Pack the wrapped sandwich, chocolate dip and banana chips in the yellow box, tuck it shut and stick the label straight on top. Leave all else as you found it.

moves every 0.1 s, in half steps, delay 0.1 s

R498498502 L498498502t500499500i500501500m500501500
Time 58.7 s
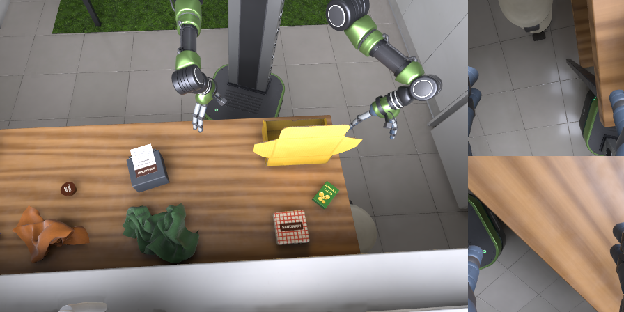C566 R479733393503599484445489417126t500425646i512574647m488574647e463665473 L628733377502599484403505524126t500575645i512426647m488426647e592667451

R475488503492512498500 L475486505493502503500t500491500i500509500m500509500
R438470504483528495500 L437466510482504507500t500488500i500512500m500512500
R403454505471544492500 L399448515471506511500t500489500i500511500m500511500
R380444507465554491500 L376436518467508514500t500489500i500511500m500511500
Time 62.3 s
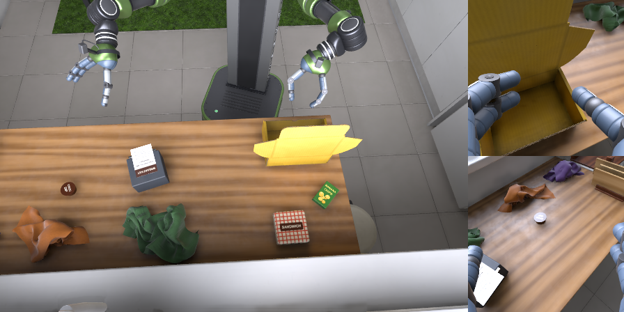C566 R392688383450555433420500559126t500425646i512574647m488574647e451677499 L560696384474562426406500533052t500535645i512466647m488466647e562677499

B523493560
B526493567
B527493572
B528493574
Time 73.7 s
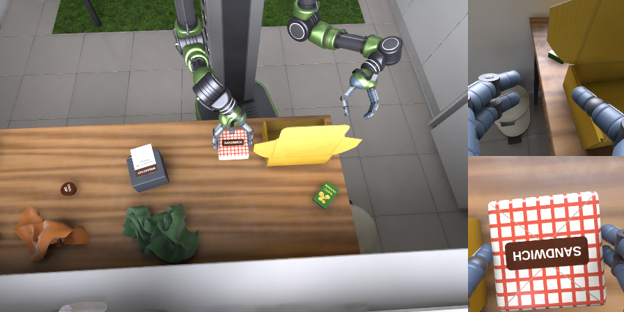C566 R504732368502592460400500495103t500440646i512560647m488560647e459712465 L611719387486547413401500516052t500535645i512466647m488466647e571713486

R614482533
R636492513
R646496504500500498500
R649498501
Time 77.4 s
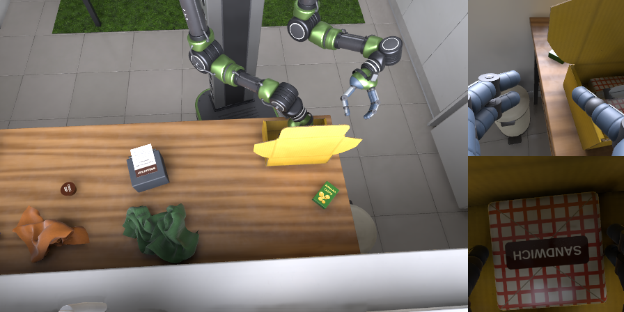C566 R562753369502592461400500495121t500431646i512568647m488568647e476711444 L611719386486547413401500516052t500535645i512466647m488466647e571713486

hold
R499464504
R496426507
R482402507498502500500
R458404504
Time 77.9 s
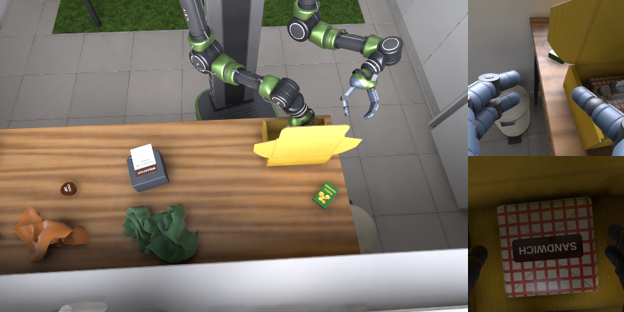C566 R561743370502592461400500496121t500431646i512568647m488568647e477711444 L611719386486547413401500516052t500535645i512466647m488466647e571713486

R425420497498506502500
R396436490496508501500
R376448486496510501500
R367454484493510503500
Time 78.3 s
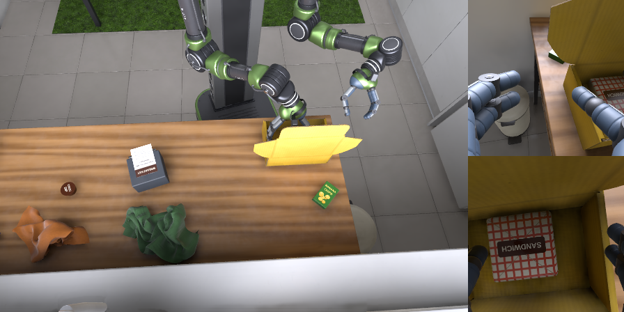C566 R545730368500591459400500500121t500431646i512568647m488568647e470712447 L611719386486547413401500516052t500535645i512466647m488466647e571713486

R363456483493510503500
R361458483493510503500
R361460483493510503500
R361462483493512503500
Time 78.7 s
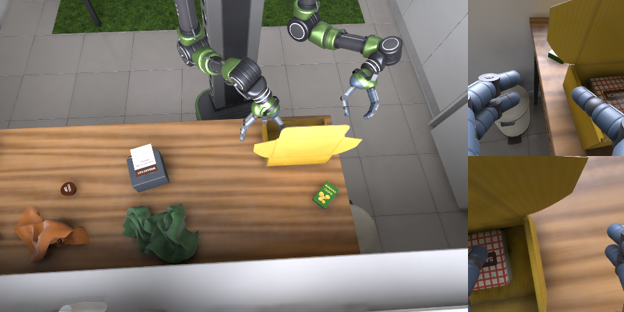C566 R520722365497589455400500505121t500431646i512568647m488568647e463713455 L611719386486547413401500516052t500535645i512466647m488466647e571713486

R359472480493512503500
R360484478495512503500
R358500476495510503500
R358512474493510503500
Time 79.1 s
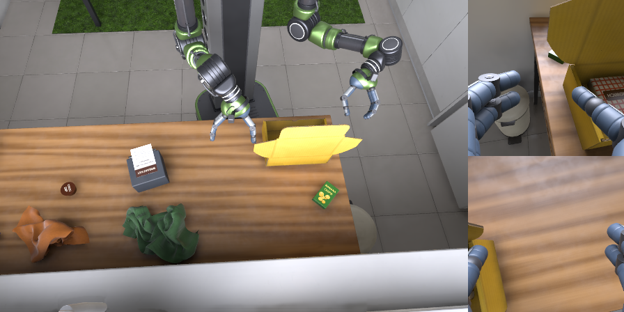C566 R495719361493588453401499512121t500431646i512568647m488568647e461713461 L611719386486547413401500516052t500535645i512466647m488466647e571713486

R358520474493510503500
R358524474493512503500
R358524474493512503500
R356524474493512503500
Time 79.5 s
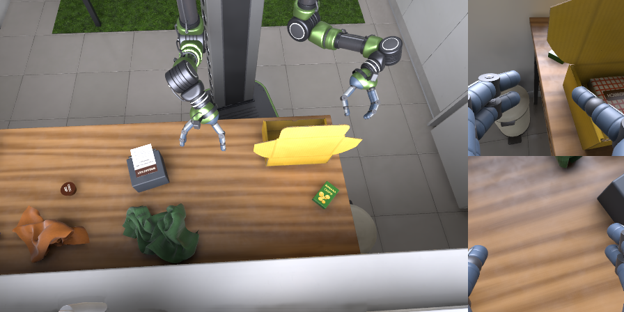C566 R470722356490586450402499518121t500431646i512568647m488568647e463712464 L611719386486547413401500516052t500535645i512466647m488466647e571713486

R357522472493510503500
R359522472493510503500
R358522474493510503500
R358522474493512503500
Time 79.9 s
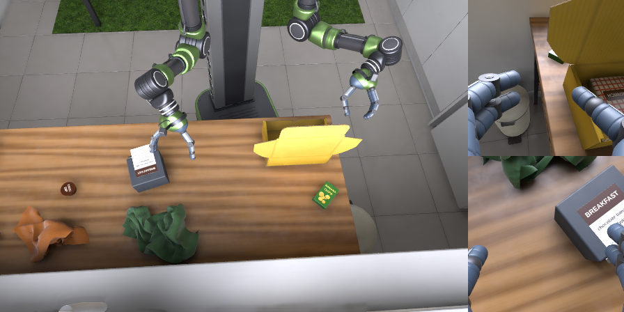C566 R444727351486584447403499524121t500431646i512568647m488568647e464713458 L611719386486547413401500516052t500535645i512466647m488466647e571713486

R358522474495512503500
R358524474495512503500
R358522474495510503500
R360522474493510503500
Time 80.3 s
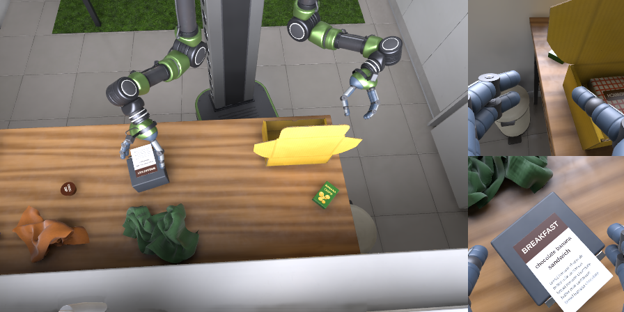C566 R418731345482582446405499531121t500431646i512568647m488568647e458713448 L611719386486547413401500516052t500535645i512466647m488466647e571713486

R360522474493510503500
R360522476493512503500
R360522476493512503500
R360520474493512503500
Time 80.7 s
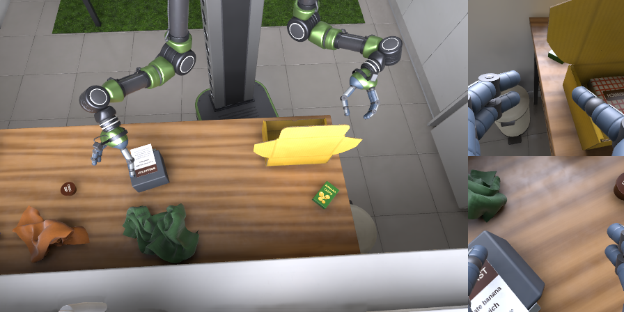C566 R393735341477579444407499537121t500431646i512568647m488568647e447710439 L611719386486547413401500516052t500535645i512466647m488466647e571713486

R360520474493510503500
R363522473495510503500
R367522474495510503500
R379522474496510501500
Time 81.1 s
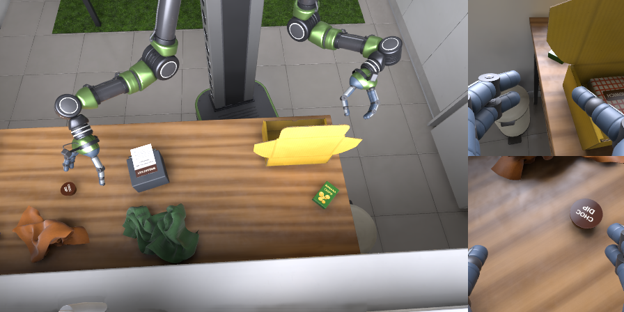C566 R368740335473577442409500542121t500431646i512568647m488568647e433704430 L611719386486547413401500516052t500535645i512466647m488466647e571713486

R404516481496508501500
R433510487496506501500
R465504493
hold
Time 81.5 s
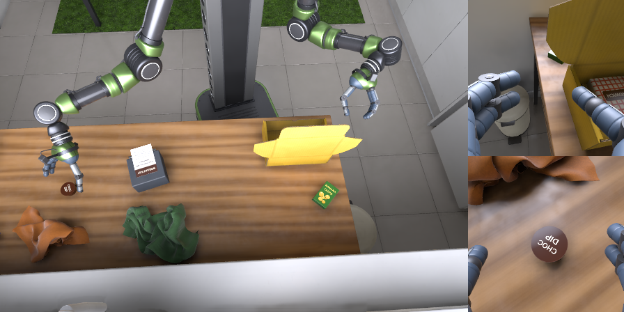C566 R353742332471576442411501545121t500431646i512568647m488568647e423699425 L610719386486547413401500516052t500535645i512466647m488466647e571713486

hold
R502498502
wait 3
R504496503
hold
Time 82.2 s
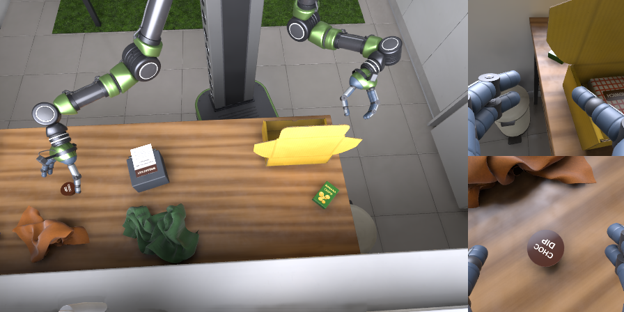C566 R353743332470576442411501546121t500431646i512568647m488568647e423698425 L611719386486547413401500516052t500535645i512466647m488466647e571713486

hold
hold
R500508500t500504500i500496500m500496500
R501520496t500512500i500489500m500488500
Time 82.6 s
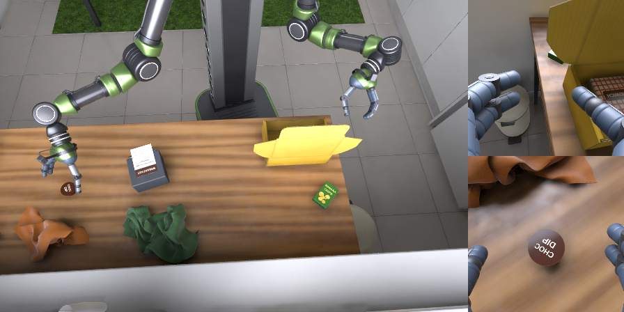C566 R353743332470576442411500546118t500432646i512567647m488567647e423698425 L611719386486547413401500516052t500535645i512466647m488466647e571713486

R500528492t500512500i500489500
R500532490500500502500t500511500i500489500m500489500
R500534490t500511500i500489500m500489500
R500534492t500511500i500489500m500489500
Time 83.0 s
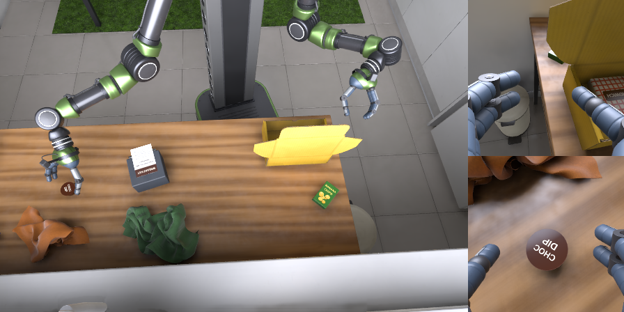C566 R353749330470575442411500546089t500447646i512553647m488553647e422697423 L611719386486547413401500516052t500535645i512466647m488466647e571713486

R499530494t500510500i500489500m500489500
R499524496t500503500i500498500m500498500
R500518498502500500500t500502500i500498500m500498500
R500512500t500502500i500499500m500499500
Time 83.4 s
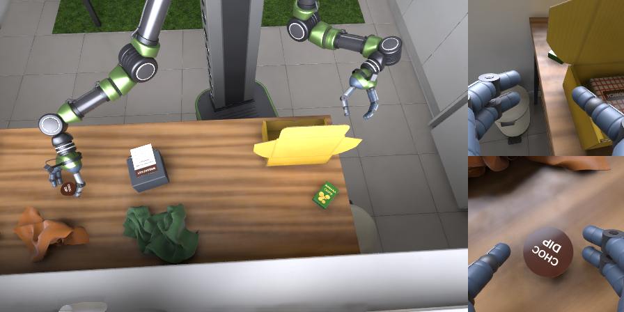C566 R352754328470575442411500546073t500455646i512545647m488545647e420696422 L611719386486547413401500516052t500535645i512466647m488466647e571713486

Rt500505500i500495500m500495500
Rt500501500i500499500m500499500
Rt500504500i500497500m500496500
R502498502t500499500i500500499m500499500
hold
Rt500504500i500496500m500496500
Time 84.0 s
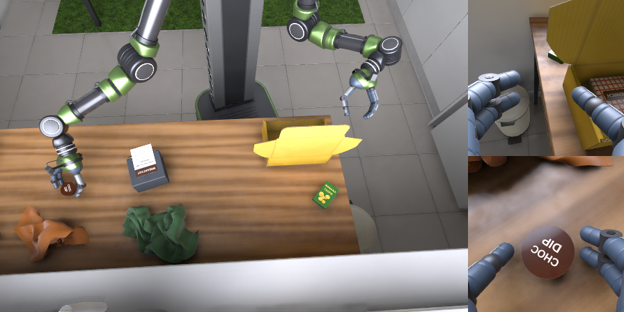C566 R352755328470576442411499546067t500457646i512542646m488542647e420696421 L611719386486547413401500516052t500535645i512466647m488466647e571713486

Ri500495501m500495500
hold
Rt500505500i500495500m500495500
Rt500505500i500495500m500495500
Rt500505500i500495500m500495500
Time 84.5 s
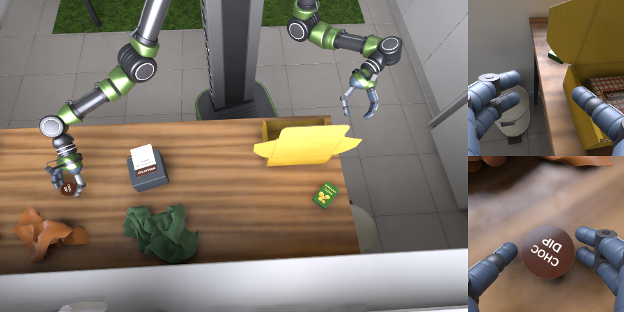C566 R352755328470576442411499546055t500464646i512536647m488537647e420696421 L611719386486547413401500516052t500535645i512466647m488466647e571713486

Rt500506500i500495500m500495500
Rt500506500i500494500m500495500
Rt500506500i500494500m500494500
Rt500500499i500499500m500494500
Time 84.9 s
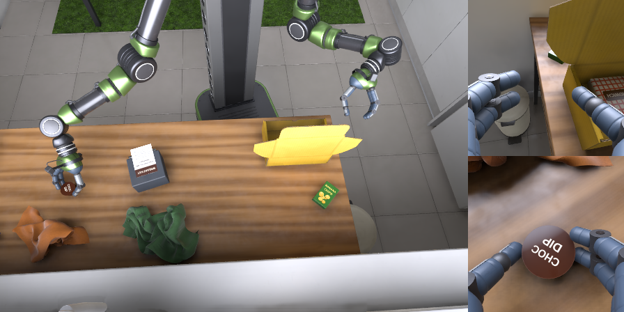C566 R352755328470576442411499546046t500469646i512532647m488533647e420696421 L611719386486547413401500516052t500535645i512466647m488466647e571713486

Rt500503499i500498499m500498499
Rt500507498i500495498m500497499
Rt500508499m500497499
Ri500495499m500496499
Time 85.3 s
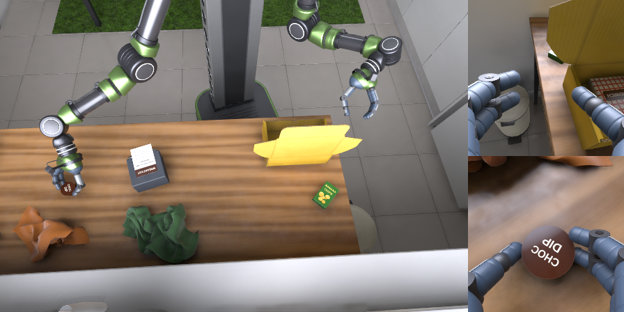C566 R352755328470576442411499546044t500470645i512531647m488532647e420696421 L611719386486547413401500516052t500535645i512466647m488466647e571713486

Rt500506499
Ri500494499
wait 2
R515470507
R532444512498498500500
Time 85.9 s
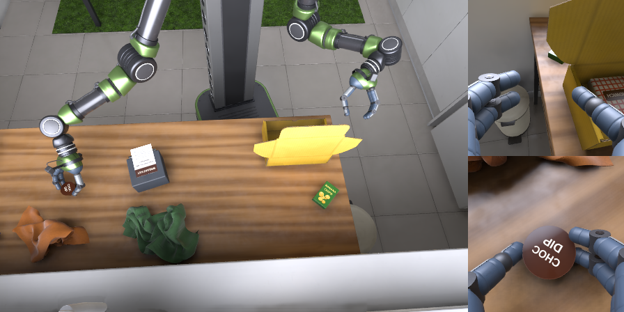C566 R353754329470576442411499546044t500471646i512531647m488532646e421696422 L611719386486547413401500516052t500535645i512466647m488466647e571713486

R565430521498496500500
R594432529500492500500
R619440536500490500500
R629442538500490500500
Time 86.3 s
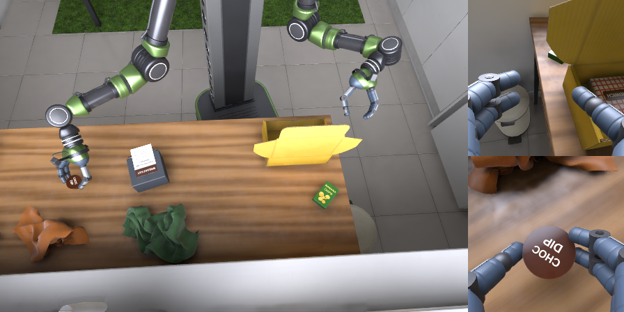C566 R368742333472576441409499542044t500471646i512531647m488532646e433704429 L611719386486547413401500516052t500535645i512466647m488466647e571713486

R635446541500490500500
R637446541500490500500
R637448541498490500500
R635448541498490500500
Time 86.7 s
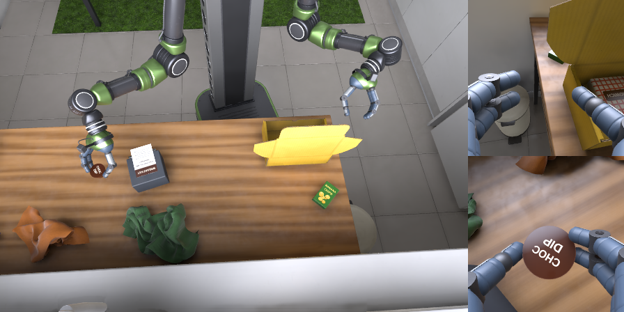C566 R392733340475576440407499537044t500471646i512531647m488532646e448711440 L611719386486547413401500516052t500535645i512466647m488466647e571713486

R635448541500488500500
R635448541500488498500
R635448541500488498500
R635448541498490498500
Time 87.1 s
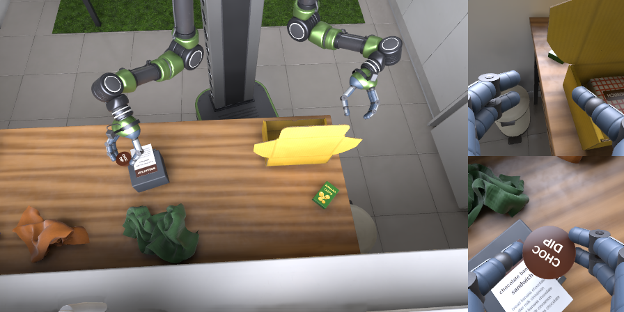C566 R416724347479576438405499531044t500471646i512531647m488532646e460713451 L611719386486547413401500516052t500535645i512466647m488466647e571713486

R637448541500490500500
R635448541500490500500
R635448541500488500500
R633452539498488498500
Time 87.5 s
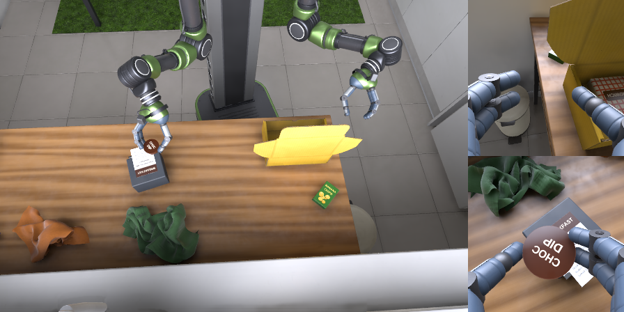C566 R441714355482576437403498525044t500471646i512531647m488532646e467712463 L611719386486547413401500516052t500535645i512466647m488466647e571713486

R636464535498488498500
R637478529500490498500
R640498522500490498500
R642514514500490498500
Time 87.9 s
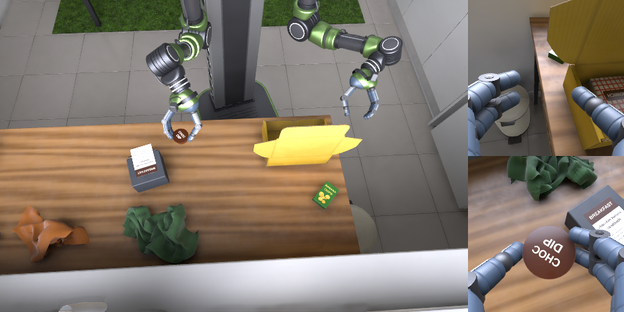C566 R466710360486576436402499520044t500471646i512531647m488532646e465711472 L611719386486547413401500516052t500535645i512466647m488466647e571713486

R642526512498488498500
R643530510498488500500
R645532510500488500500
R645532508500488498500
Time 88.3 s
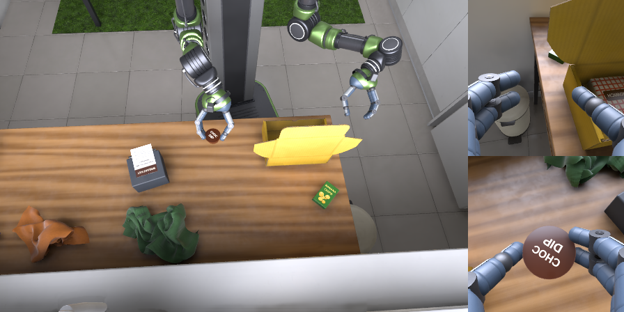C566 R492715362490576435401499513044t500471646i512531647m488532646e457711474 L611719386486547413401500516052t500535645i512466647m488466647e571713486

R645532508500490498500
R645532508498490498500
R647532509500488498500
R647530509500488498500
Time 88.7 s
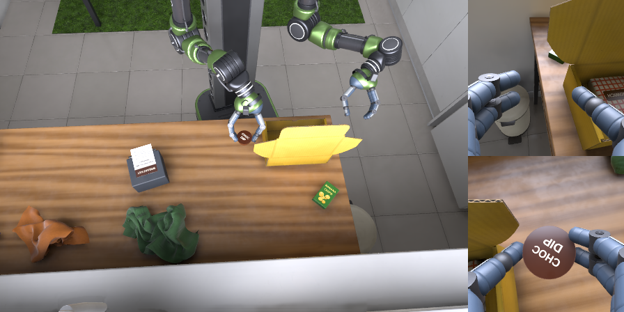C566 R518720363495576435400499507044t500471646i512531647m488532646e456712464 L611719386486547413401500516052t500535645i512466647m488466647e571713486

R646530506500488498500
R646530506500490498500
R645532508500490500500
R643532508500490500500
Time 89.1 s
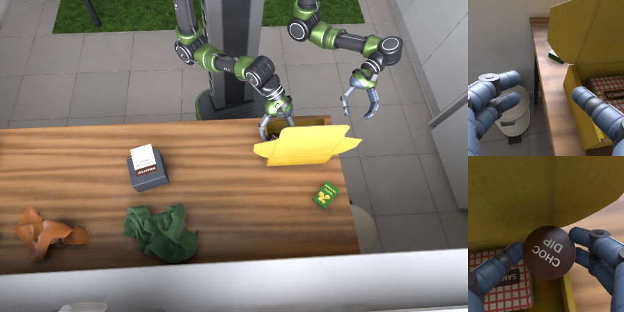C566 R545726364499576435400499501044t500471646i512531647m488532646e465713453 L611719386486547413401500516052t500535645i512466647m488466647e571713486

R635536506500490498500
R620540503500490498500
R588556499500492498500
R556568493
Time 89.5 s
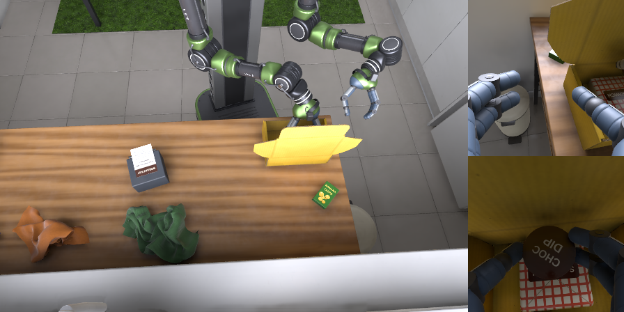C566 R567734365502576435400499496044t500471646i512531647m488532646e477711446 L611719386486547413401500516052t500535645i512466647m488466647e571713486

R526572491
R507564493
R499546496
R496528499
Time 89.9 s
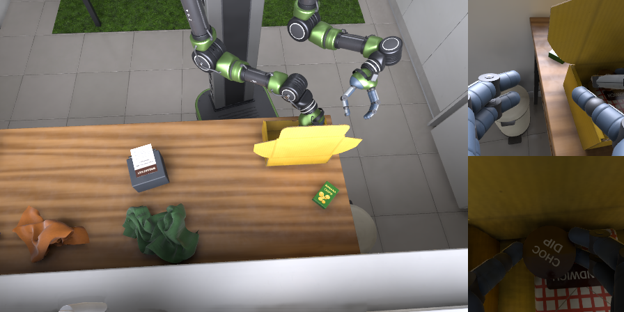C566 R571746364503576435400499495044t500471646i512531647m488532646e479711445 L611719386486547413401500516052t500535645i512466647m488466647e571713486

hold
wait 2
Rt500503499i500497500m500498500
Rt500501500i500500501m500500501
Rt500499500i500502500m500502500
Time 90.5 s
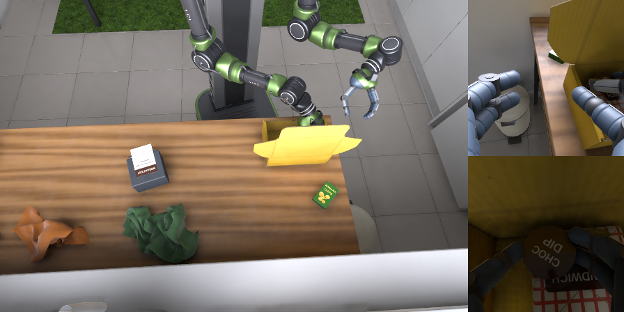C566 R571747363503576435400500495044t500470646i512531647m488532647e478711445 L611719386486547413401500516052t500535645i512466647m488466647e571713486

Rt500497500i500503500m500503500
Rt500496500i500504500m500504500
Rt500490500i500507500m500509500
Rt500489500i500508500m500514500
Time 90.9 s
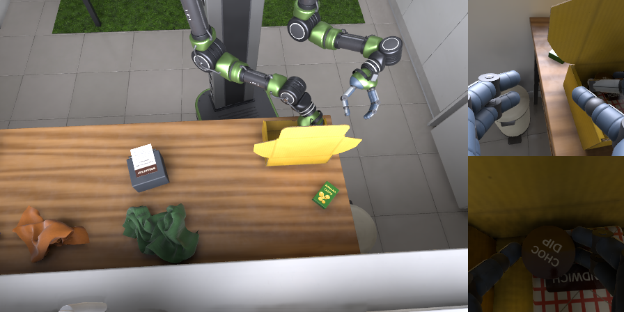C566 R571747363503576435400500495053t500465646i512536647m488534646e479711445 L611719386486547413401500516052t500535645i512466647m488466647e571713486

Rt500492500m500515500
Rm500513500
Rm500509500
hold
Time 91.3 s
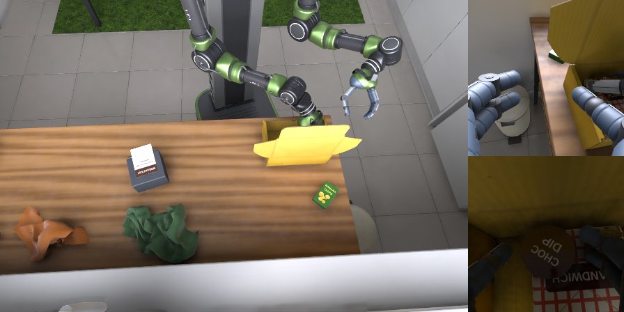C566 R571747364503576435400499495070t500457646i512541647m488548646e479711445 L611719386486547413401500516052t500535645i512466647m488466647e571713486

Rm500503500
R498500500m500501500
hold
Rm500499501
hold
R495484503m500498501
R491454506m500497500
R473428511498496498500m500496500
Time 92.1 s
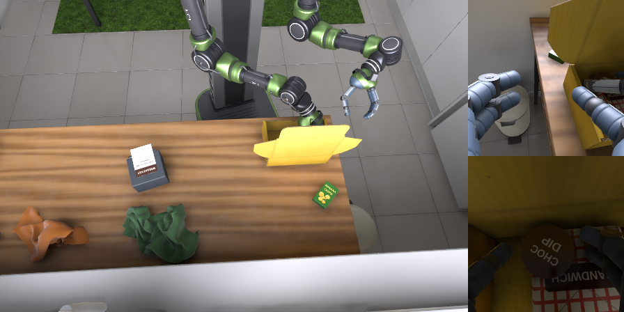C566 R571746364503576435400499495070t500457646i512542647m488548647e478711445 L611719386486547413401500516052t500535645i512466647m488466647e571713486

R448420516498494500500m500495500
R419428519496492499500m500496500
R395440516496490499500
R380450511496490499500
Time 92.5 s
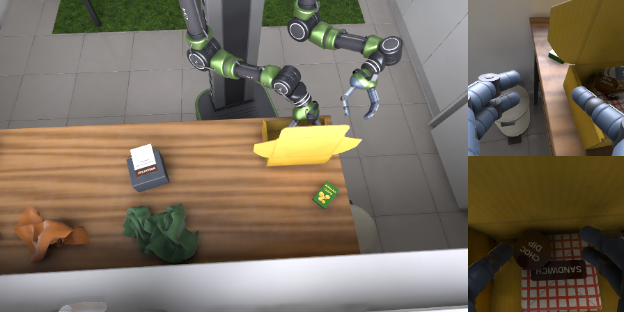C566 R561733366506575434400500491068t500457646i512542647m488543647e469713450 L611719386486547413401500516052t500535645i512466647m488466647e571713486

R373454503496488499500
R370454497496488499500
R369456491496488499500
R370456487494490501500
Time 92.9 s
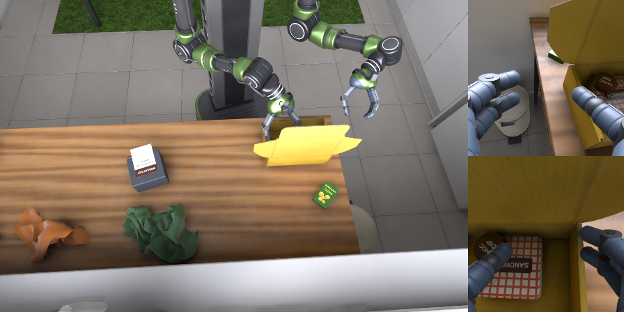C566 R538724366512574433401501483068t500457646i512542647m488542647e457712461 L611719386486547413401500516052t500535645i512466647m488466647e571713486

R371458485494490501500
R370460487494488501500
R368466488496488499500
R365472492496488499500
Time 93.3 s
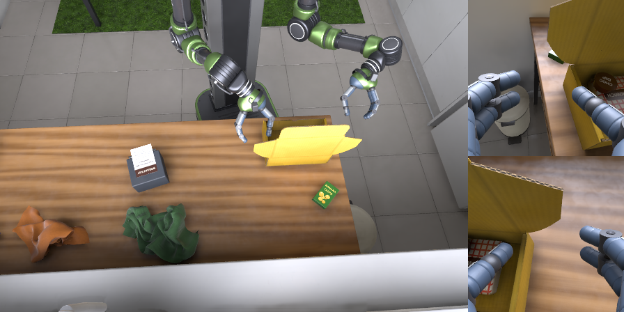C566 R515717364518571432403500475068t500457646i512542647m488542647e457711471 L611719386486547413401500516052t500535645i512466647m488466647e571713486

R364480496496490499500
R368484498496490501500
R374488500496490501500
R392490501498492502500
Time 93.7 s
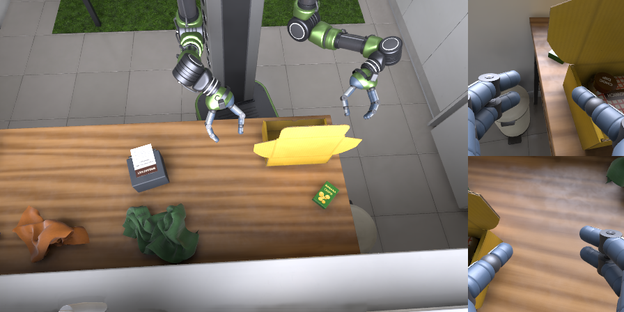C566 R491713363523569432405501468068t500457646i512542647m488542647e464711473 L611719386486547413401500516052t500535645i512466647m488466647e571713486

R416492500498494502500
R447496500
hold
hold
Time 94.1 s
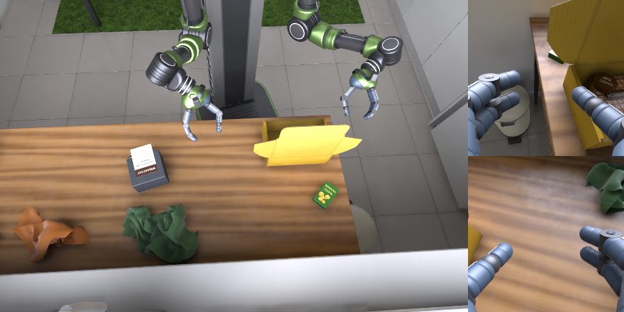C566 R478712363526568431407500464068t500457646i512542647m488542647e467712470 L611719386486547413401500516052t500535645i512466647m488466647e571713486

R498500502
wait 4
R498500502
hold
hold
R498500500
hold
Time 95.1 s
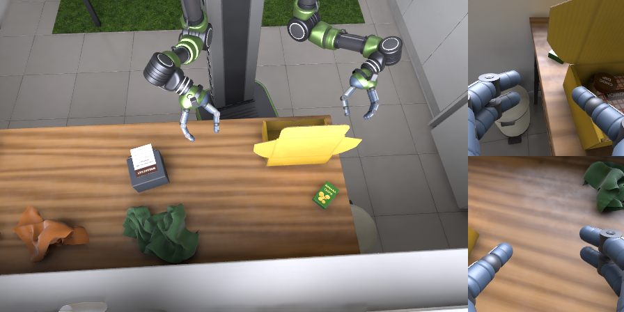C566 R477712363525568432406499465068t500457646i512542647m488542647e467712469 L611719386486547413401500516052t500535645i512466647m488466647e571713486

hold
hold
B501505498
B503514495
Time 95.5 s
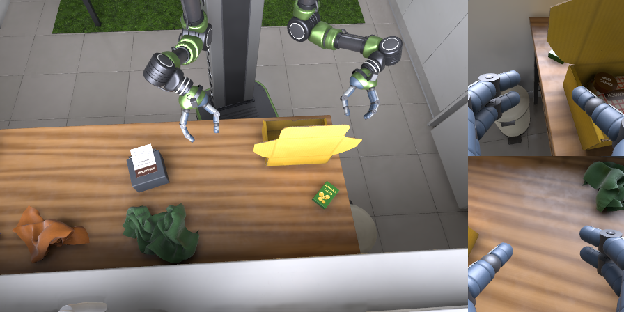C566 R477712363525568432406500465068t500457646i512542647m488542647e467712469 L611719386486547413401500516052t500535645i512466647m488466647e572713486

B505524491
B506533488
B508541485
R503498505500500500500 B510548483
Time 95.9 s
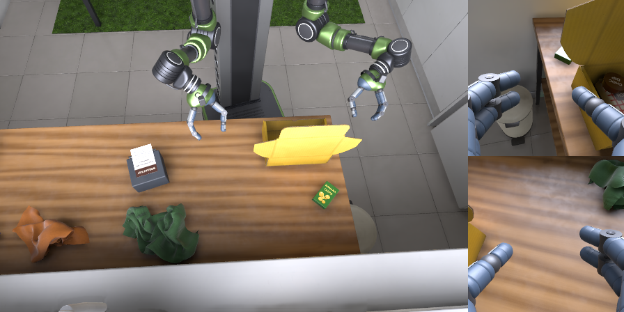C566 R486712365523568431405500468068t500457646i512542647m488542647e480712472 L621719384483547413402500520052t500535645i512466647m488466647e585713485

B512555480
B513560478
B514563477
B515565476
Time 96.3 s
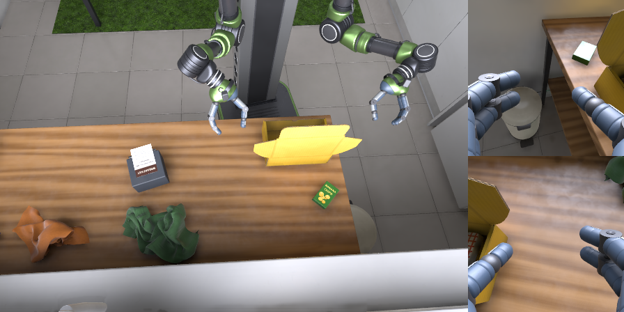C566 R504712370519568429403500474068t500457646i512542647m488542647e505712476 L640719379477547415403500526052t500535645i512466647m488466647e611713482

B515566475
B514566476
B514564477
B513561478
